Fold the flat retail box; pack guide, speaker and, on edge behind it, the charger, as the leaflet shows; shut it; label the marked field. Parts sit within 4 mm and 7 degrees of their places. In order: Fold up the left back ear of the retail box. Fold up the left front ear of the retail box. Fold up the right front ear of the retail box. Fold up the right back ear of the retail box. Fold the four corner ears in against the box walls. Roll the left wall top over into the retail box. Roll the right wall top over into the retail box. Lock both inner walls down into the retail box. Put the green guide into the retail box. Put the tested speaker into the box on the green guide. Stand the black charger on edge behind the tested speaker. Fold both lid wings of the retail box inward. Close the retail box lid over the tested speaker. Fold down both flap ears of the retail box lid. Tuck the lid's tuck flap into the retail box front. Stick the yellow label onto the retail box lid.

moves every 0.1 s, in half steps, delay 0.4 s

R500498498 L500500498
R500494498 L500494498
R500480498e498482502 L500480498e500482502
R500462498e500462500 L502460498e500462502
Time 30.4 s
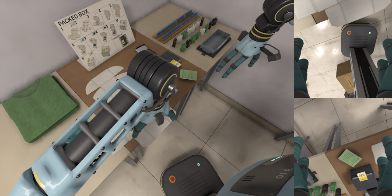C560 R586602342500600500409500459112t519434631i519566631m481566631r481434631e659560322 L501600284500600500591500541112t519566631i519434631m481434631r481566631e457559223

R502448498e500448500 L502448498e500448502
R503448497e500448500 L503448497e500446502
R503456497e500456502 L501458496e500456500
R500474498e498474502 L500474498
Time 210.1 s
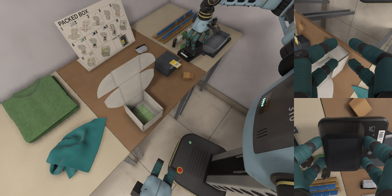C560 R562618399500600500419500441054t519464630i519535631m481535631r481465631e638567391 L509614250531577555462563433015t519516631i519485631m481484631r481516631e537570158

R489498459500454500500
R488500460500454500500
R488500460500452500500
R490498461500452502500
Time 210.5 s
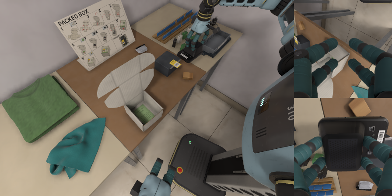C560 R561618397500600500427500432054t519464630i519535631m481535631r481465631e637567392 L509614250531577555462563433015t519516631i519485631m481484631r481516631e537570158

R491498459500452502500
R489498459500454500500
R489498459500454500500
R488498460500454500500
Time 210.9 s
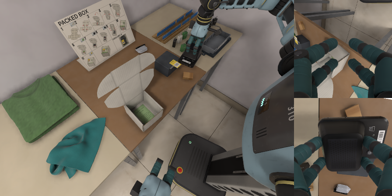C560 R559618391500600500446500416054t519464630i519535631m481535631r481465631e635567392 L508614250531577555462563433015t519516631i519485631m481484631r481516631e536570158

R488498460498454500500
R490500461498454500500
R491500459500454500500
R491500459500454502500
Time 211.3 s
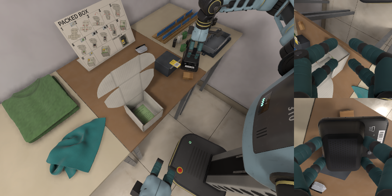C560 R556618383500600500476500403054t519464630i519535631m481535631r481465631e632567393 L508614250531577555462563433015t519516631i519485631m481484631r481516631e536570158

R488498460500454502500
R488498460500454500500e475494503
R488498460500452500500e472492504
R491498459500452500500
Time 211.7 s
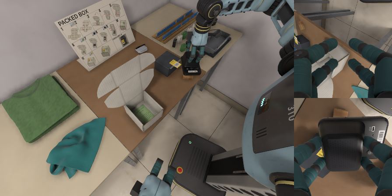C560 R554618376500600500505500400054t519464630i519535631m481535631r481465631e628567394 L508614250531577555462563433015t519516631i519485631m481484631r481516631e537570158

R491498459500454500500
R490498461500454500500
R490498461498454500500
R488500460498454500500
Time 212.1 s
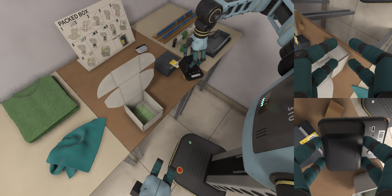C560 R552619370500600500530500405054t519464630i519535631m481535631r481465631e624566394 L508614250531577555462563433015t519516631i519485631m481484631r481516631e537570158

R488500460500454502500
R488498462500454502500
R488498462500454500500
R486498462500454500500
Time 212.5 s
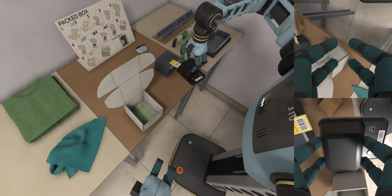C560 R550619363500600500556500417054t519464630i519535631m481535631r481465631e619566395 L508614250531577555462563433015t519516631i519485631m481484631r481516631e537570158

R486500464500452500500
R484500464500452500500e460492495
R483500465498454500500
R481498465498454502500
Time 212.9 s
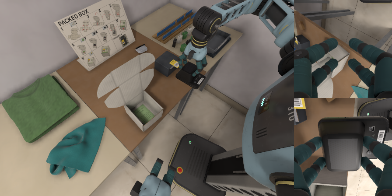C560 R547619356500600500577500437054t519464630i519535631m481535631r481465631e613566395 L508614250531577555462563433015t519516631i519485631m481484631r481516631e537570158

R481498467498454502500
R479498467500454502500
R480500471500456500500
R486500478500470500500
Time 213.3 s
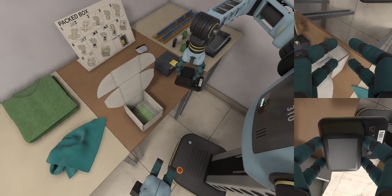C560 R544619349501600500594500465054t519464630i519535631m481535631r481465631e604565394 L508614250531577555462563433015t519516631i519485631m481484631r481516631e537571158

hold
hold
hold
hold
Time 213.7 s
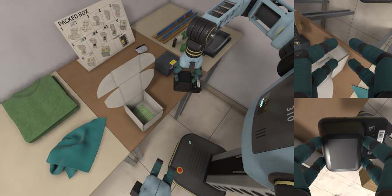C560 R540620343500600500600500492054t519464630i519535631m481535631r481465631e597565392 L508614250531577555462563433015t519516631i519485631m481484631r481516631e537571158

hold
hold
R503498503
hold
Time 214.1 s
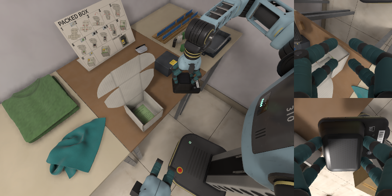C560 R539620342500600500600500496054t519464630i519535631m481535631r481465631e597565392 L508614250531577555462563433015t519516631i519485631m481484631r481516631e537571158

hold
hold
hold
R492498488500482500500
R482498478500466500500
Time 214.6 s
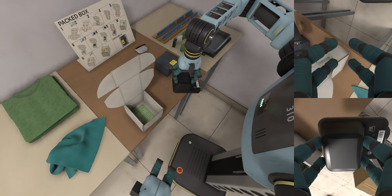C560 R539620343500600500600500496054t519464630i519535631m481535631r481465631e597565392 L508614250531577555462563433015t519516631i519485631m481484631r481516631e537571158

R476500472500456500500
R474500472500454500500t500526494
R474500472500454500500
R474498472500454502500
R474498472500454502500
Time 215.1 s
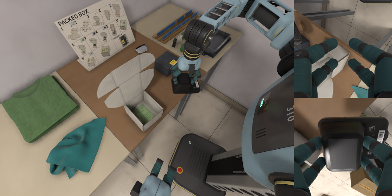C560 R538620341500600500600500505054t519464630i519535631m481535631r481465631e595565392 L508614250531577555462563433015t519516631i519485631m481484631r481516631e537571158

R474500472500452502500
R474500472500452500500
R474500472500454500500e464494480
R474500472500454502500
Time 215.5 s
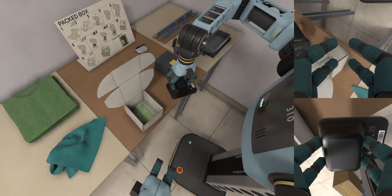C560 R532620335501600500593499536054t519464630i519535631m481535631r481465631e586566388 L508614250531577555462563433015t519516631i519485631m481484631r481516631e537571158

R474500472500454502500
R473500473500454502500
R473498473500454500500
R473498473500454500500
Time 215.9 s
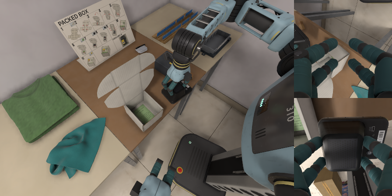C560 R527621330501600500579499561054t519464630i519535631m481535631r481465631e579565384 L508614250531577555462563433015t519516631i519485631m481484631r481516631e537570158

R474500472500454502500
R474500472500454502500
R474500472500454502500
R473498473500454500500
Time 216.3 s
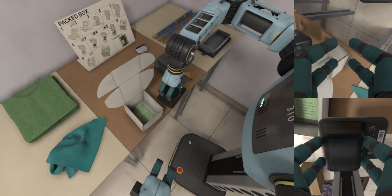C560 R521621325501600500558499581054t519464630i519535631m481535631r481465631e573566380 L508614250531577555462563433015t519516631i519485631m481484631r481516631e537570158

R473498473500454500500
R474500472500452502500
R474500472500452502500
R474500472500454502500
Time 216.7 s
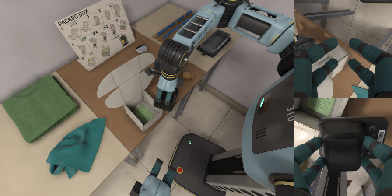C560 R516621320500600500532500595054t519464630i519535631m481535631r481465631e567566375 L508614250531577555462563433015t519516631i519485631m481484631r481516631e537570158

R473498473500454502500
R473498473500454502500
R473498473500454500500
R474500472500454500500
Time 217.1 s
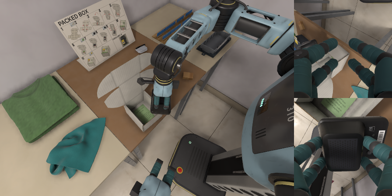C560 R511622315500600500503500600054t519464630i519535631m481535631r481465631e563566370 L508614250531577555462563433015t519516631i519485631m481484631r481516631e537570158

R474500472500454502500
R474500472500454502500
R475498474500454502500
R475498474500454500500
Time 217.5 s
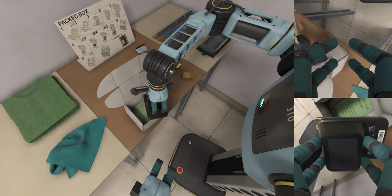C560 R505622310501600500475500597054t519464630i519535631m481535631r481465631e558567364 L508614250531577555462563433015t519516631i519485631m481484631r481516631e537570158

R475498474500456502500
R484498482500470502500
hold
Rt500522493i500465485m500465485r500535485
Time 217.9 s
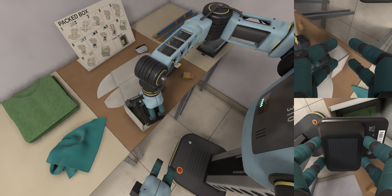C560 R500622305500600500448500586054t519464630i519535631m481535631r481465631e554567358 L508614250531577555462563433015t519516631i519485631m481484631r481516631e537570158

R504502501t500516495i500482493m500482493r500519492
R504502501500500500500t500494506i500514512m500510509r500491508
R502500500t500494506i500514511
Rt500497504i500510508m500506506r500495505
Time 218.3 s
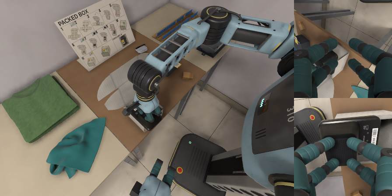C560 R497622302500600500435500576000t519488625i519501620m481505622r481494623e553567355 L508614250531577555462563433015t519516631i519485631m481484631r481516631e537570158

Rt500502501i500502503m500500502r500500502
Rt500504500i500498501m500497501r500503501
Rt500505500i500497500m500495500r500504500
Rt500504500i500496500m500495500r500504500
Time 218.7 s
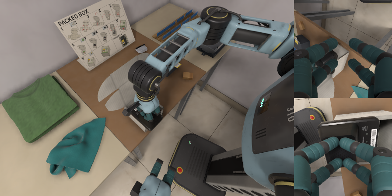C560 R497623302500600500435500576005t519485630i519506628m481510629r481490629e553567355 L508614250531577555462563433015t519516631i519485631m481484631r481516631e537570158

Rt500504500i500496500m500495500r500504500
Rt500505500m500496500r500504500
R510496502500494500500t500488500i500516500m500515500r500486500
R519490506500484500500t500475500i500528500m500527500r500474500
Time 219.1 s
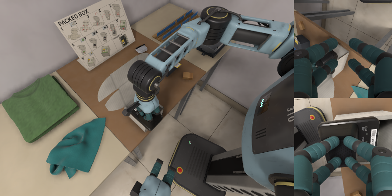C560 R497622302500600500435500576003t519489631i519508631m481509631r481491631e553567354 L508614250531577555462563433015t519516631i519485631m481484631r481516631e537570158

R523488509500480500500t500468500i500537500m500537499r500464500
R517490508t500474500i500528500r500472500
Ri500517499m500517499r500483499
R504498501500498500500
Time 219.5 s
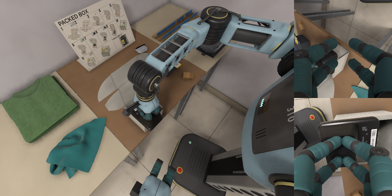C560 R497622302500600500434500575002t519490631i519508631m481509632r481491631e553567355 L508614250531577555462564433015t519516631i519485631m481484631r481516631e537570158

hold
R502498500
hold
hold
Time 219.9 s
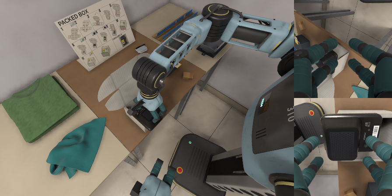C560 R500621303500600500428500569072t519455632i519544631m481544631r481456631e554566357 L508614250531577555462563433015t519516631i519485631m481484631r481516631e537570158

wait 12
R504514501
R504528501
R506538501
R506538501
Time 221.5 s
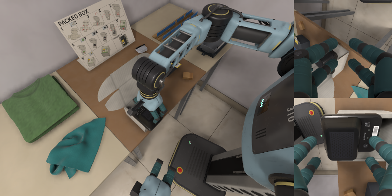C560 R500621303500600500427500569075t519454631i519546631m481546631r481454631e554566357 L508614250531577555462563433015t519516631i519485631m481484631r481516631e537570158

R506526501
R504512501
hold
hold
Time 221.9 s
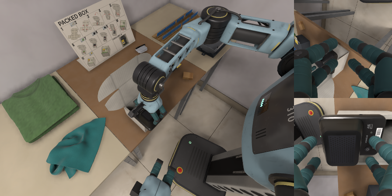C560 R500627303500600500427500569075t519454631i519546631m481546631r481454631e554569357 L508614250531577555462563433015t519516631i519485631m481484631r481516631e537570158

hold
Rt500504500i500494500m500495500r500505500
hold
Rt500504500m500495500r500505500
Rt500504500i500495500m500495500r500505500
R502500500t500504500i500495500m500495500r500505500
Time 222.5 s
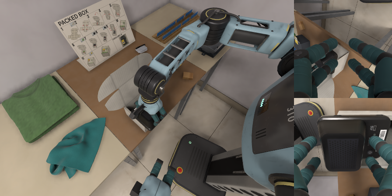C560 R500628303500600500427500569075t519454631i519546631m481545631r481454631e554570357 L508614250531577555462563433015t519516631i519485631m481484631r481516631e537570158

Rt500504500i500495500m500495500r500505500
Rt500499500i500499500m500495500r500501500
Rt500504500i500493500m500493500r500507500
Rt500515498i500477496m500478496r500523496
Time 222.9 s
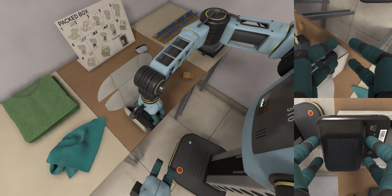C560 R500628303500600500427500569063t519460631i519539631m481540631r481460631e554570357 L508614250531577555462563433015t519516631i519485631m481484631r481516631e537570158

Rt500526494i500463489m500464489r500538489
Rt500528493i500460486m500460486r500541486
Ri500460486
Rt500525494r500540487
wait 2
R502490500
R502480500
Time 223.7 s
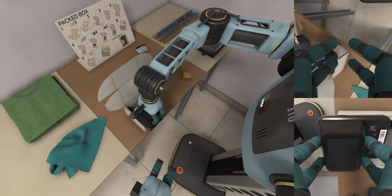C560 R500628303500600500427500569057t519463631i519536631m481536631r481464631e554570357 L508614250531577555462563433015t519516631i519485631m481484631r481516631e537570158

R502470500
R504468501
R504474501
hold
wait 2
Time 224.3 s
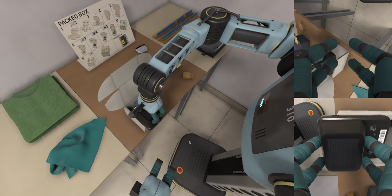C560 R500625303500600500427500569056t519463631i519536631m481536631r481464631e554569357 L508614250531577555462564433015t519516631i519485631m481484631r481516631e537570158

R495500523497500497500
R486500544495502495500
R480502561494502492500
R480504561494502492500
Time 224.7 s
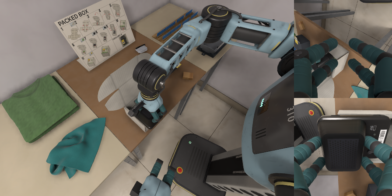C560 R500623303500600500427500569056t519463631i519536631m481536631r481464631e554567357 L508614250531577555462563433015t519516631i519485631m481484631r481516631e537570158

R486514542
R493526521498500498500
R499542506500500498500
R502554500
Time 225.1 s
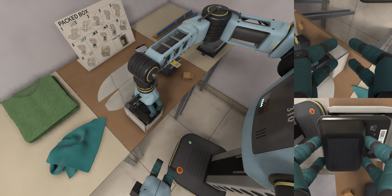C560 R497624312505600497428506569056t519463631i519536631m481536631r481464631e556568360 L508614250531577555462563433015t519516631i519485631m481484631r481516631e537570158

R503562503498500498500
R502564502
R502560502498500500500
R502554502
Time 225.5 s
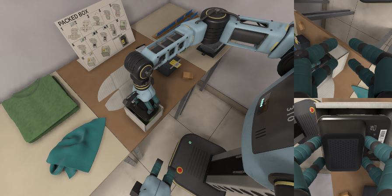C560 R496631314507600496428508569056t519463631i519536631m481536631r481464631e556572360 L508614250531577555462563433015t519516631i519485631m481484631r481516631e537570158

R504542501
R504534501
R504522501
R504512501502500502500
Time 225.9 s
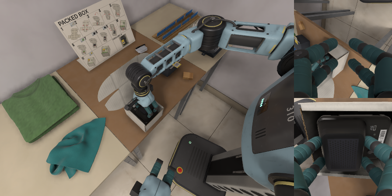C560 R495642315508600495429509569056t519463631i519536631m481536631r481464631e556577358 L508614250531577555462563433015t519516631i519485631m481484631r481516631e537570158

R504506499503500505500
R507508497506500508500
R507508495508500510500
R509506496508500510500
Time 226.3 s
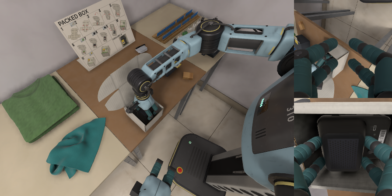C560 R496647315507600495428509569056t519463631i519536631m481536631r481464631e556580358 L508614250531577555462563433015t519516631i519485631m481484631r481516631e537570158

R507504497
hold
hold
Rt500519496i500469491m500469491r500531492
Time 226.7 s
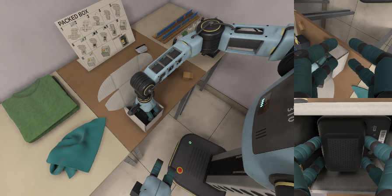C560 R496648314502600500428501570056t519463631i519536631m481536631r481464631e556579359 L508614250531577555462564433015t519516631i519485631m481484631r481516631e537570158

R502502500t500507500i500489499m500489499r500511499
R502500502t500499500i500501500m500501500r500499500
R502496502t500497500i500503500m500503500r500497500
R502486502
R499472504
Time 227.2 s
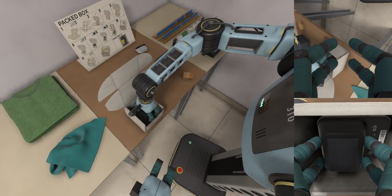C560 R496649314501600501428500570057t519463631i519537631m481536631r481463631e556579359 L508614250531577555462563433015t519516631i519485631m481484631r481516631e537570158

R499448504
R499432504
R500446502m500501500
R502472502
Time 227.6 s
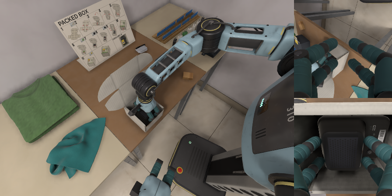C560 R496647314501600501428500570062t519461631i519539631m481539631r481461631e556578359 L508614250531577555462563433015t519516631i519485631m481484631r481516631e537570158

hold
hold
R502498500
R504492501502502500500t500495500i500506500m500506500r500494500
